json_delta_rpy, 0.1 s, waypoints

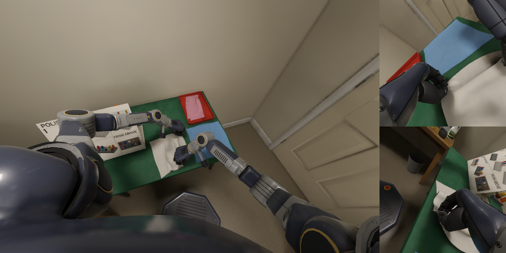R 327 106 34, -1 3 -100, -42 91 3, 0, tips 17 46 120, 21 60 124, 4 59 124, -13 57 122, -28 59 109. L 498 172 35, 1 0 -100, -43 90 -1, 0, tips 17 -45 121, 21 -59 125, 4 -55 124, -12 -53 122, -27 -54 109. Base. Head 12 56. Camera 103 16 755, 55 12 -83, 21 -98 0

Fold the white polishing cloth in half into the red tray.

{"right": {"position": {"x": -1.2, "y": -1.4, "z": 9.2}, "rotation": {"roll": -0.1, "pitch": 0.0, "yaw": 0.0}, "thumb": {"thumb_x": -0.2, "thumb_y": 8.3, "thumb_z": -3.9}, "index": {"index_x": -0.6, "index_y": -8.5, "index_z": -2.9}, "middle": {"middle_x": 0.2, "middle_y": -2.8, "middle_z": -1.1}, "ring": {"ring_x": 0.0, "ring_y": 0.7, "ring_z": 0.0}, "little": {"little_x": 0.0, "little_y": -0.1, "little_z": 0.0}}, "left": {"position": {"x": 0.2, "y": 0.1, "z": 9.4}, "rotation": {"roll": 0.4, "pitch": 0.2, "yaw": -0.1}, "thumb": {"thumb_x": 0.6, "thumb_y": -10.6, "thumb_z": -4.2}, "index": {"index_x": -1.1, "index_y": 10.6, "index_z": -4.3}, "middle": {"middle_x": 0.5, "middle_y": 2.7, "middle_z": -1.2}, "ring": {"ring_x": 0.0, "ring_y": 0.1, "ring_z": 0.0}, "little": {"little_x": 0.1, "little_y": 0.0, "little_z": 0.0}}, "base": {"forward": -0.7, "left": 0.1, "turn_left": 0.0}, "head": {"pan": 0.2, "tilt": 0.0}}
